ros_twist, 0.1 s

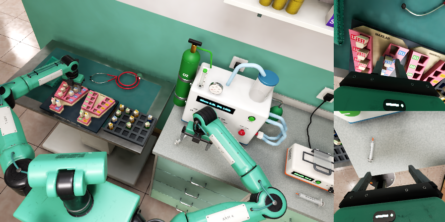R 512 -264 257, 0 0 -100, 0 -100 0, 110. L 669 490 69, 1 1 -100, 12 -99 -1, 33. Camera -79 -243 1248, 57 13 -81, 36 -93 11

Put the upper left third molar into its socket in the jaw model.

right_twist: {linear: {x: 0.000, y: 0.000, z: 0.000}, angular: {x: 0.00, y: 0.00, z: 0.00}}
right_gripper: {position: 0.110}
left_twist: {linear: {x: -0.001, y: -0.007, z: 0.085}, angular: {x: 0.00, y: 0.00, z: 0.00}}
left_gripper: {position: 0.033}
